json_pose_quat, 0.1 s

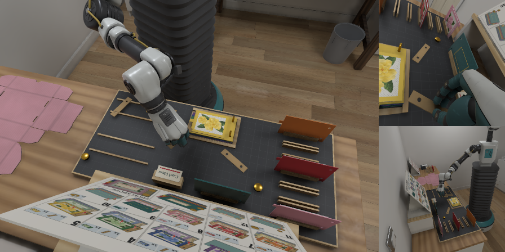R 477 -526 88, -4 5 -100, 99 -12 -4, 7, tips 15 34 124, 24 55 125, 6 58 125, -10 42 57, -21 41 52. Base. Camera 751 -765 725, -37 39 -85, 76 65 -3
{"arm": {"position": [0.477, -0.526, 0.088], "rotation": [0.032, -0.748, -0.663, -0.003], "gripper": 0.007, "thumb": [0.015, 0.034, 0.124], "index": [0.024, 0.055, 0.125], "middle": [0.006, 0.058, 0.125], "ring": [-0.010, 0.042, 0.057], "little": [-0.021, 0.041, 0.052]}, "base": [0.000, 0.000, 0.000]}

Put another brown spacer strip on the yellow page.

{"arm": {"position": [0.508, -0.477, 0.099], "rotation": [0.022, -0.700, -0.714, -0.010], "gripper": 0.000, "thumb": [0.016, 0.040, 0.122], "index": [0.023, 0.053, 0.124], "middle": [0.007, 0.055, 0.123], "ring": [-0.011, 0.043, 0.057]}}
